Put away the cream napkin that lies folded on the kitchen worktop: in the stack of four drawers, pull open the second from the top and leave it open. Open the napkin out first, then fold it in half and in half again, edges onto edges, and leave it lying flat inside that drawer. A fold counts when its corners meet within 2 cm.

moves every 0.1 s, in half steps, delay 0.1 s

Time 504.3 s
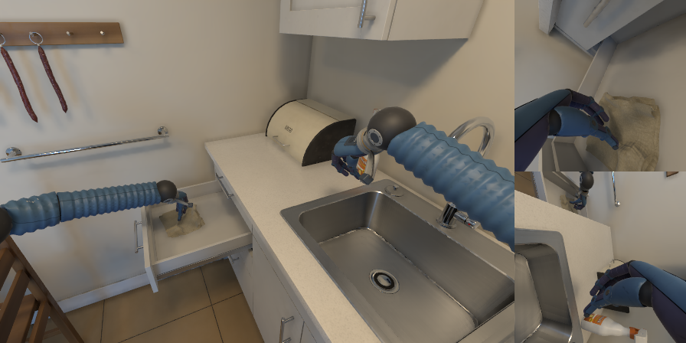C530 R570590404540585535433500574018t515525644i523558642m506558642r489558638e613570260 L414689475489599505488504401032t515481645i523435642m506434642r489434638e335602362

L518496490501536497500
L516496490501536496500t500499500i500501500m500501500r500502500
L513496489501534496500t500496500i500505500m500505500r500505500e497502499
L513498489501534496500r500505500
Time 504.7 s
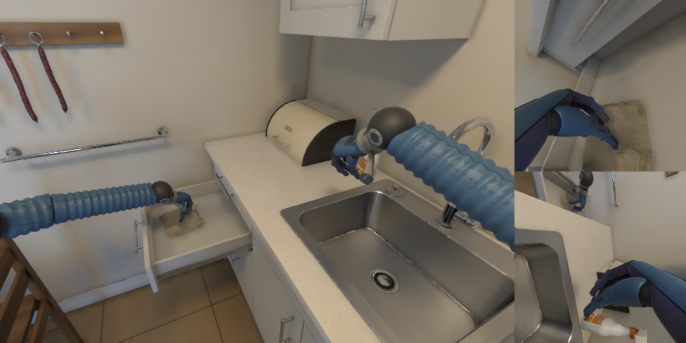C530 R570590404540585535433500574018t515525644i523558642m506558642r489558638e613570260 L418689473493599508463505407031t515481645i523435642m506435642r489435638e331602360

L513498489501534496500t499500500i500501500m500501500
L511502488501534496500t500496500i500502499m500501499
L511502488501534496500t500499500i500501500m500501500
L509502489502534495500i500501500m500501500
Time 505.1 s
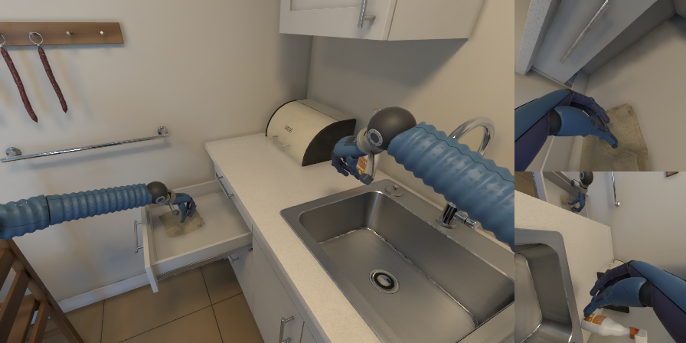C530 R570590404540585535433500574018t515525644i523558642m506558642r489558638e613570260 L420690472498599510441507419023t515477645i523439642m506439641r489439638e329603359

L509502489502534495500t500496500i500503500m500502500
L507502489502536495500t500500499i500499500m500499500e507526502
L507504489501536497500t500496500i500502500m500501500
L507502489501534497500t500502500i500499501
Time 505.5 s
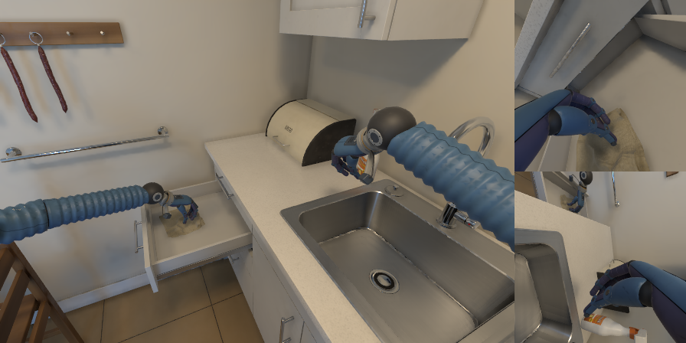C530 R570590404540585535433500574018t515525644i523558642m506558642r489558638e613570260 L422691470504599511423510437020t515475644i523441642m506440642r489439638e328606358

L507506489501528496500
L506510492502522495500t500502500i500499500
L502514495501514497500
L501518496
